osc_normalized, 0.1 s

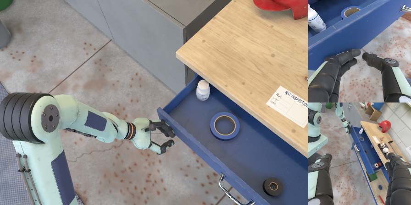R 544 -13 477, -3 81 -58, 88 29 37, 152, tips 0 -92 177, 15 90 178, -15 90 178. L 329 625 29, 69 7 -72, 11 -99 0, 9, tips 0 19 177, 15 -6 174, -15 -18 178. Camera 405 310 1078, -12 40 -91, 99 1 -12

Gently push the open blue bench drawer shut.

[-0.002, 0.003, 0.001, 0.000, 0.000, 0.001, -1.00, 0.000, 0.000, 0.000, 0.000, 0.000, 0.000, 0.000, 0.000, 0.000, 0.082, 0.088, 0.000, 0.017, -0.045, 0.073, 0.72, 0.000, 0.000, 0.000, 0.000, -0.018, 0.002, 0.000, 0.000, 0.000]
